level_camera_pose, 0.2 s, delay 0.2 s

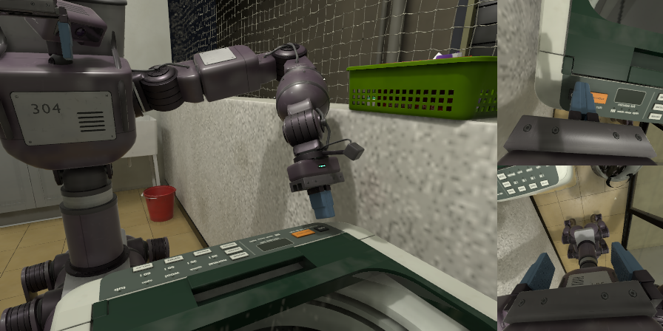R -338 -57 471, 0 100 0, -90 0 -43, 94. L 147 237 519, 20 88 -42, -90 0 -43, 0. Camera 1163, 0 26 96, 100 0 0
R416486368500600500410500457094 L537559380520588458410500457000

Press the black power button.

L538565380519589458409499458000
